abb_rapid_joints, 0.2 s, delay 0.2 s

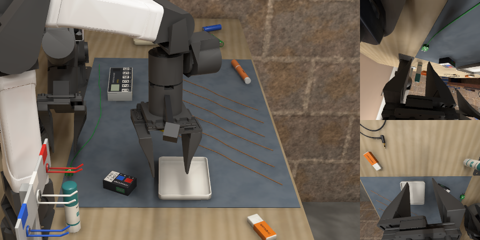R joints 30 0 108 74 95 -72, 303 -226 110, 0 -9 -100, -98 -19 2, 56. L joints 83 2 123 15 88 1, 97 -84 58, 3 -63 -77, 99 11 -5, 38. Camera 285 -967 656, 4 85 -52, 100 -3 3
T_ROB_R: MoveAbsJ [29.6,0.1,108.0,74.4,94.6,-71.6], vmax, fine, tool0;
T_ROB_R: g_MoveTo 56.0;
T_ROB_L: MoveAbsJ [83.3,2.5,123.0,15.3,87.6,1.4], vmax, fine, tool0;
T_ROB_L: g_MoveTo 38.0;

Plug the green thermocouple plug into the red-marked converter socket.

T_ROB_R: MoveAbsJ [30.2,-1.5,109.6,74.1,94.8,-74.9], vmax, fine, tool0;
T_ROB_L: MoveAbsJ [84.2,3.2,123.3,14.1,87.9,0.9], vmax, fine, tool0;
